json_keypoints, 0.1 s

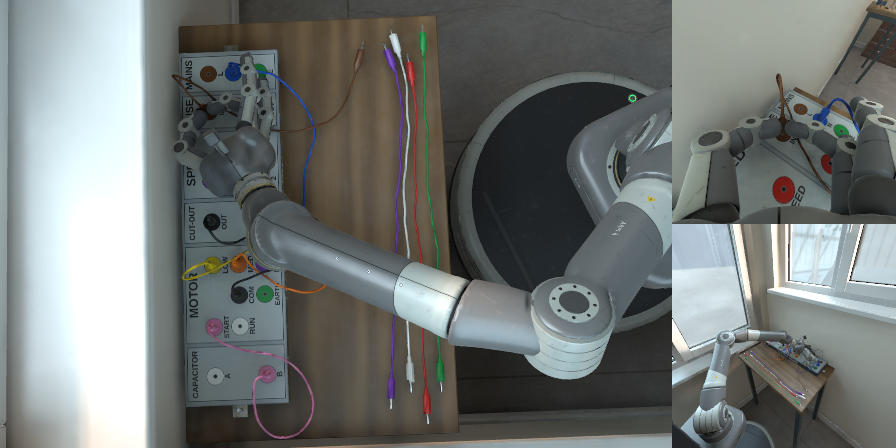R 669 -380 76, 9 -89 -46, -99 -13 7, 3, tips 0 -16 160, 30 95 177, 0 11 161, -30 95 176. Base. Camera 614 12 1373, -4 -11 -99, -90 43 -1
{"arm": {"points": [658.3, -274.1, 130.5, 680.5, -378.8, 74.9, 657.3, -381.9, 76.5], "thumb": [0.0, -15.6, 159.7], "index": [30.3, 94.6, 176.6], "middle": [0.0, 11.1, 160.8], "ring": [-30.3, 95.0, 176.4]}, "base": [0.0, 0.0, 0.000]}

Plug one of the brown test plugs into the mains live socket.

{"arm": {"points": [657.9, -274.0, 125.6, 677.4, -379.4, 70.7, 657.7, -382.2, 72.7], "thumb": [0.0, 5.5, 144.7], "index": [30.3, 94.3, 176.7], "middle": [0.0, -18.8, 138.8], "ring": [-30.3, 94.9, 176.5]}}
